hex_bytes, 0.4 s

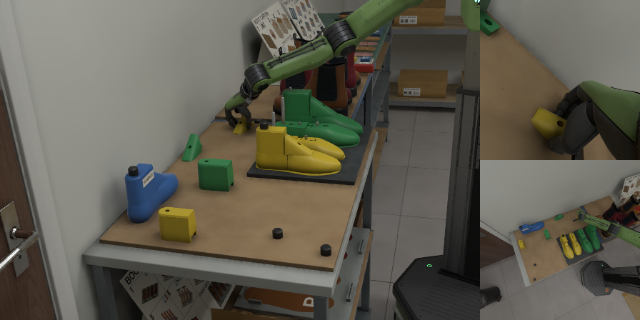R -41 715 1891, 18 94 29, -85 0 53, 33, tips 15 21 125, 24 70 126, 6 70 126, -10 40 66. Base. Camera 746, -3 41 91, 100 7 0

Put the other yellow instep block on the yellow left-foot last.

800800800800800800D9283EA4D6FB7E771679D7F46EC77F8007FF7CB800800800
